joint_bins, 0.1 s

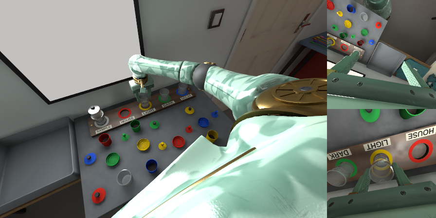R joints 58 35 -62 65 93 -100 71, 541 -302 85, 0 0 -100, 26 96 0, 53. L joints 139 34 -111 106 162 -107 98, 385 148 470, 0 0 -100, 0 100 0, 110. Torso joints 440. Base. Head -41 52. Camera 92 -50 631, 46 -41 -79, -66 -75 0

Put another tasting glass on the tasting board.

127 126 128 125 125 131 125 106 128 128 128 128 128 128 128 255 128 128 128 128 128 128
